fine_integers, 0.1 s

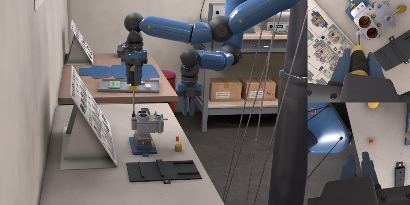R 388 -72 132, 0 -1 -100, 94 -33 0, 14. L 608 -116 271, 0 0 -100, -38 92 0, 31. Base. Camera 1352 1521 746, -43 -85 -30, -89 45 2
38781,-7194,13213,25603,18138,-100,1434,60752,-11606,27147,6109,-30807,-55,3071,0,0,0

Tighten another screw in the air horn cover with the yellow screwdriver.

38779,-7191,13210,25603,18138,-100,1434,60809,-11629,29058,6104,-30819,-39,0,0,-1,-1
